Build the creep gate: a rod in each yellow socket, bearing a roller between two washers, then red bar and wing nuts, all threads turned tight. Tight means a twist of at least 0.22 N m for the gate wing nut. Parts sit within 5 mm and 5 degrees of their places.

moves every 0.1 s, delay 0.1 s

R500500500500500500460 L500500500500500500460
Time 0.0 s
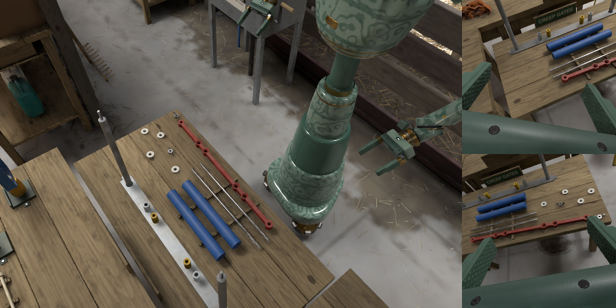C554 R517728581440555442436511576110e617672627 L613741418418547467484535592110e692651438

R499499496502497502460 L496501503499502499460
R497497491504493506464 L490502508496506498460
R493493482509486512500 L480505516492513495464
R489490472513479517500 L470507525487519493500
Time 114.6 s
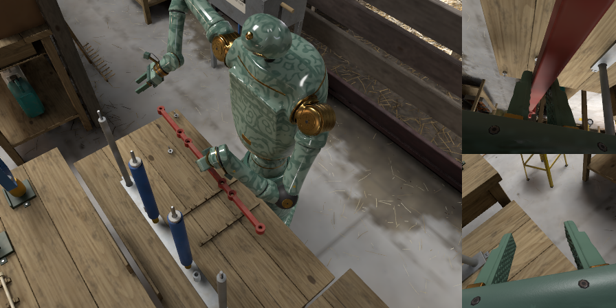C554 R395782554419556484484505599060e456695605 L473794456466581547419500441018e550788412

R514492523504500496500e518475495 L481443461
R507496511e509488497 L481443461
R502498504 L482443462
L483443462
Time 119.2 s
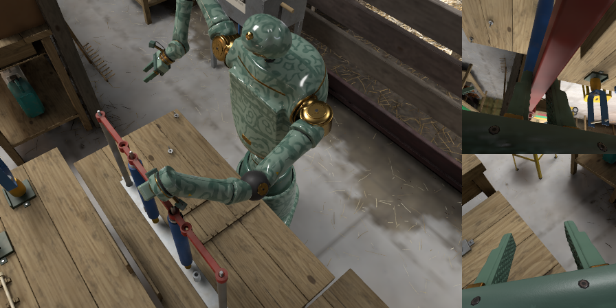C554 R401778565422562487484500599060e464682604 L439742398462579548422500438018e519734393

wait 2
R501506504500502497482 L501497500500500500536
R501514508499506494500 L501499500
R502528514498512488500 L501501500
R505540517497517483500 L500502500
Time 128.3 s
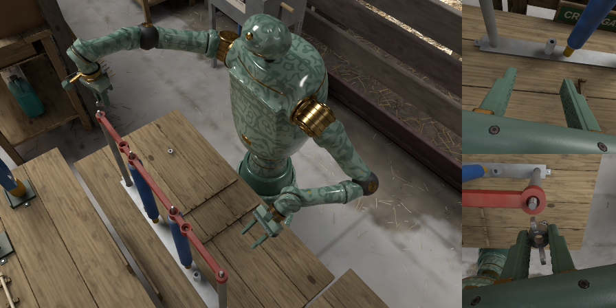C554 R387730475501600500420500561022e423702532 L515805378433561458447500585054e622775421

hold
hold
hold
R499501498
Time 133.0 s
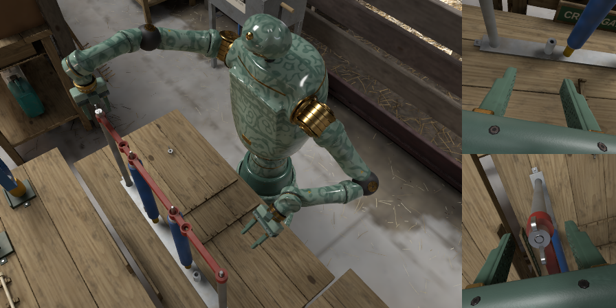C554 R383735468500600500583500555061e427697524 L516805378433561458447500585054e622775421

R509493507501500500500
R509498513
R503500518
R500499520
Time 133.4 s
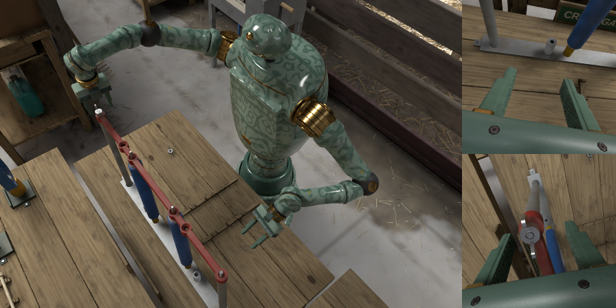C554 R386732471500600500583500555061e426695528 L516805378433561458447500585054e622775421

R502499519
R508499515
R513500510
R517500505
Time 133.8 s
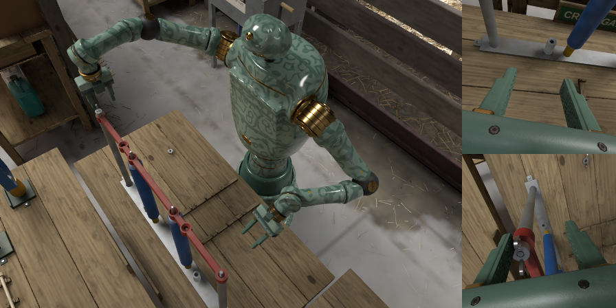C554 R387732478500600500583500556062e425695537 L515805378433561458447500585054e622775421

R519500498
R518499491
R515500485
R510500482
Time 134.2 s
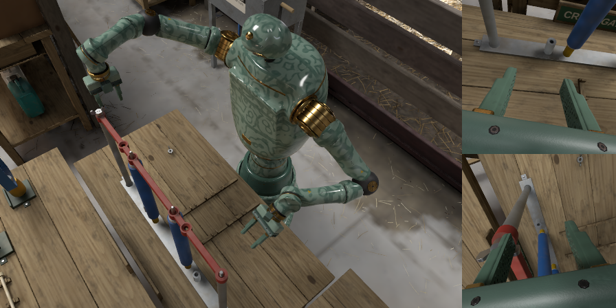C554 R394732478500600500583500555061e425694541 L515805378433561458447500585054e622775421

R505500480
R498500481
R491500485
R486500492
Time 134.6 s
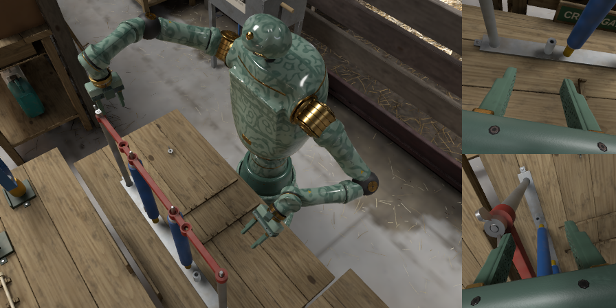C554 R396733470500600501583500555061e426693533 L516805378433561458447500585054e622775421

R483500497
R482500504
R483500511
R486500517
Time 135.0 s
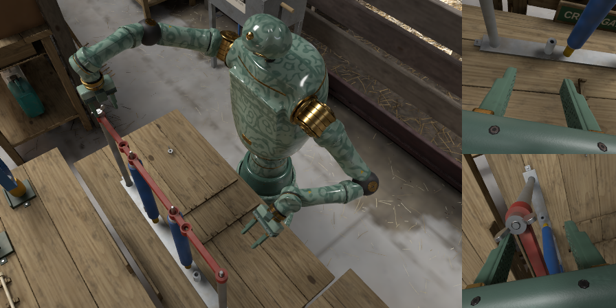C554 R390733469501600500583499556061e426695528 L516805378433561458447500585054e622775421

R491500521
R497500521
R504499519
R511499514
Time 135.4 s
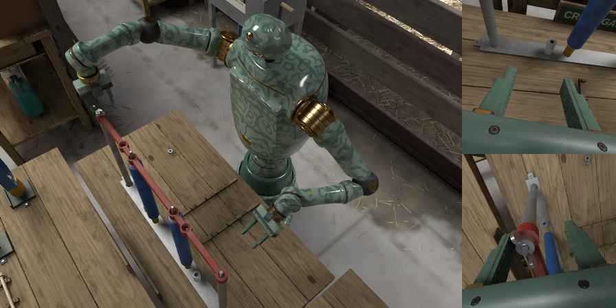C554 R386733476500600500583500556061e425696534 L515805378433561458447500585054e622775421

R516499508
R518500502
R519500495
R517499488e503493495
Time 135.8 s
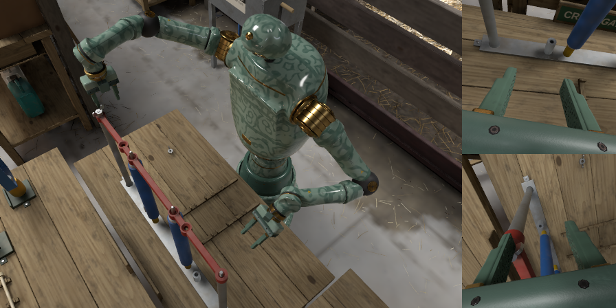C554 R391733479500600500583500555061e424695541 L515805378433561458447500585054e622775421

R513499483
R508499481
R502500480
R495500483
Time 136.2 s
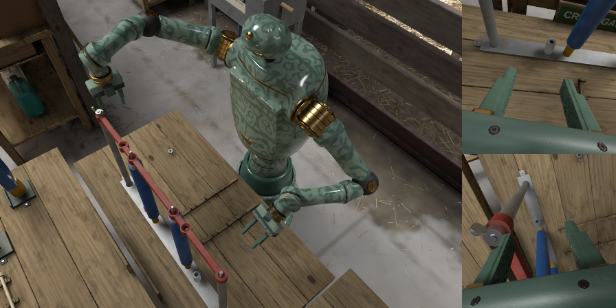C554 R396733474500600501583500555061e426693537 L515805378433561458447500585054e622775421

R489501487
R485500494
R482500500
R482500507
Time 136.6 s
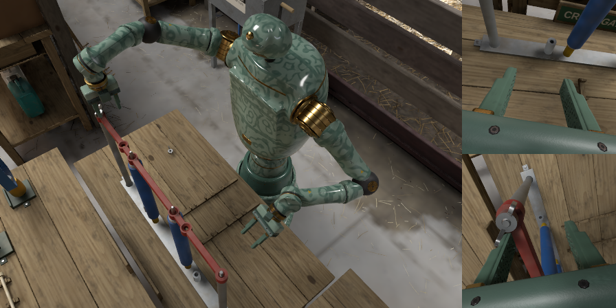C554 R392733468500600501583499555061e426694529 L516805378433561458447500585054e622775421

R484500514
R488500519
R493500522
R498500517
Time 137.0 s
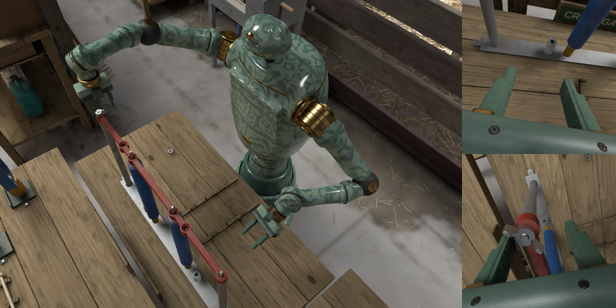C554 R386733472500600500583499556061e426695530 L516805378433561458447500585054e622775421

R500499509
hold
hold
hold
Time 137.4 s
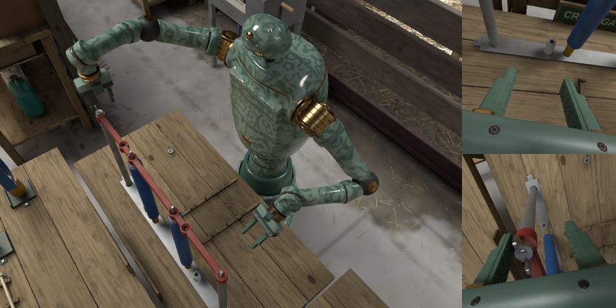C554 R386733477500600500583500556061e425695535 L515805378433561458447500585054e622775421

R506500506
R511500510
R516500508
R518499503
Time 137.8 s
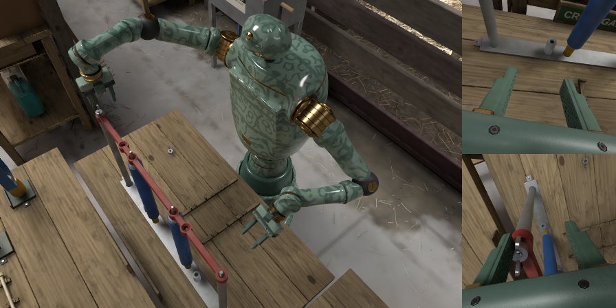C554 R387733478500600500583500555062e425695538 L515805378433561458447500585054e622775421

R519499495
R517499488
R513500483
R508500480
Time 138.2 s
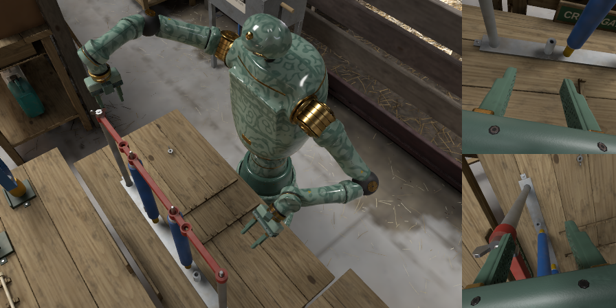C554 R394733477500600500583500555061e425694540 L515805378433561458447500585054e622775421

R501500480
R495500482
R489500488
R484500494
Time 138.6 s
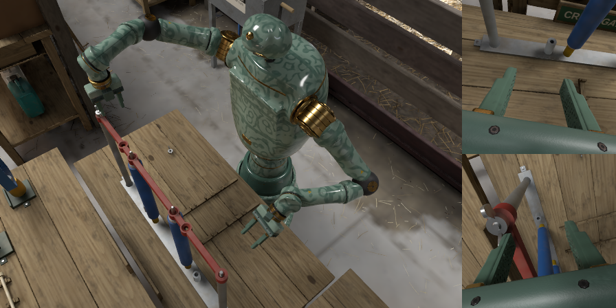C554 R395733470500600501583499555061e426694533 L516805378433561458447500585054e622775421

R482500502
R482500508
R484500515
R488500519
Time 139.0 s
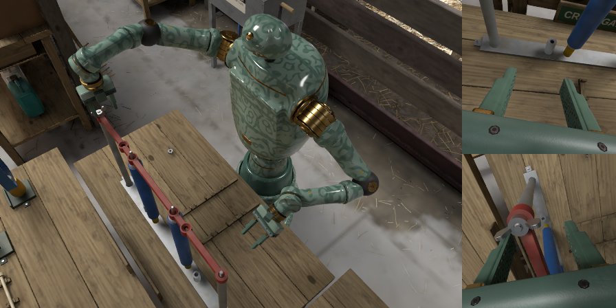C554 R389733469501600500583499556061e426696528 L516805378433561458447500585054e622775421

R495500521
R501500521
R508500516
R514499511
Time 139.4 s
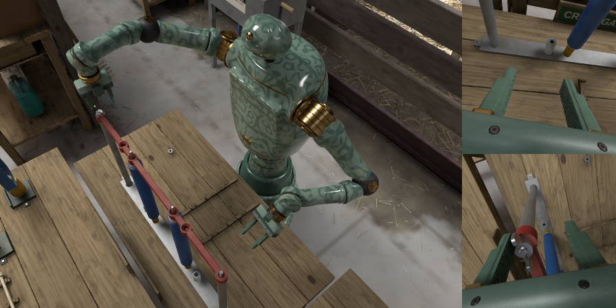C554 R386734477500600500583500556061e425696535 L515805378433561458447500585054e622775421

R518499504e501493512
R519499498
R518500490
R515500485
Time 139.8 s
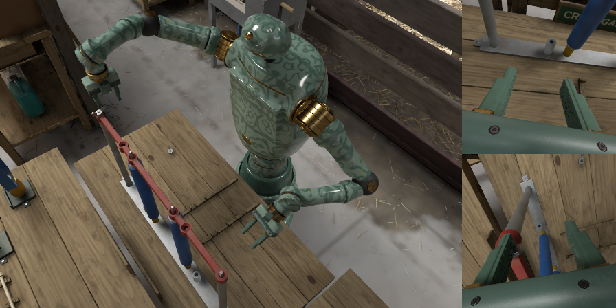C554 R392734479500600500583500555061e425694541 L515805378433561458447500585054e622775421

R510500481
R505499481
R502493490
R501488500
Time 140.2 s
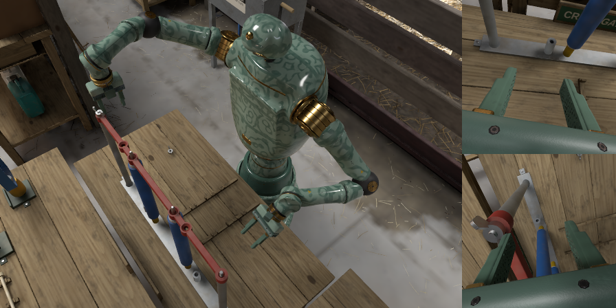C554 R396734472500600501583500555061e426693536 L516805378433561458447500585054e622775421

R501486507
R499488507
R490492500
R480496493
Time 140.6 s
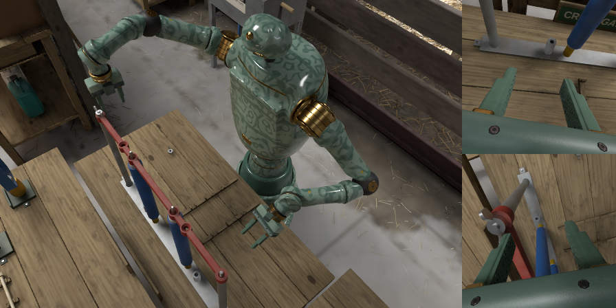C554 R396729473500600500583500555061e426691536 L516804378433561458447500585054e622775421

R472499489
R471501489
R479509493
R490517497
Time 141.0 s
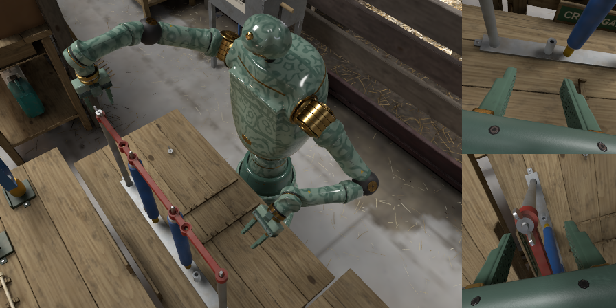C554 R386728470501600500583499556061e428693524 L515805378433561458447500585054e622775421

R497519500
R500517501
R500510500
R500504500
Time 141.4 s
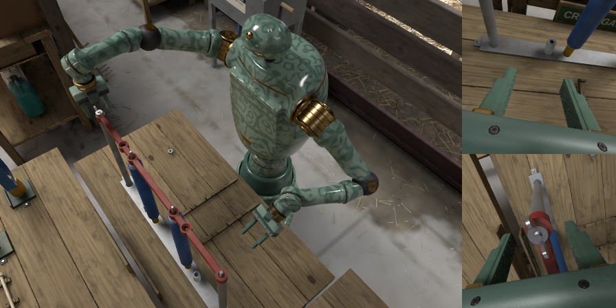C554 R384735469500600501583499555061e427697524 L515805378433561458447500585054e622775421

hold
hold
hold
hold
R501499500500500500460
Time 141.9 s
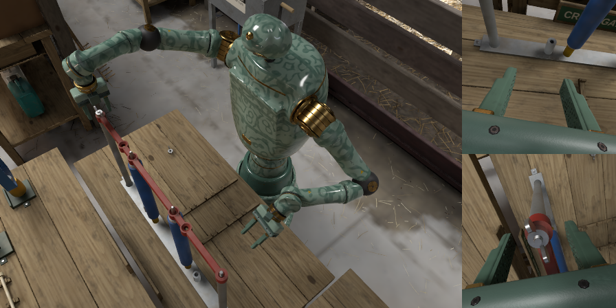C554 R383736469500600500583500555061e426698524 L516805378433561458447500585054e622775421

R501499500500500500460
R500499500500500500460
R501499501500500500477
hold
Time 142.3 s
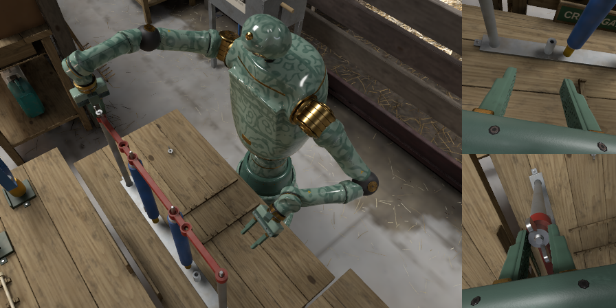C554 R383736469500600500583500555023e426698524 L515805378433561458447500585054e622775421

hold
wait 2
R501499501500512500500
R501499501500524501500
R501499501500530501500
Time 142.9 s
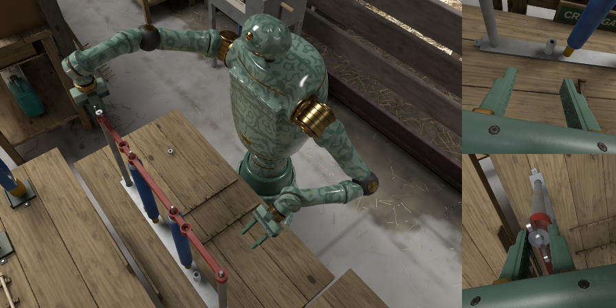C554 R383736469500600500586500550023e426698524 L515805378433561458447500585054e622775421

R501499501500531501500
R501499501500531500500
R501499501500531500500e500500500
R501499501501530501500
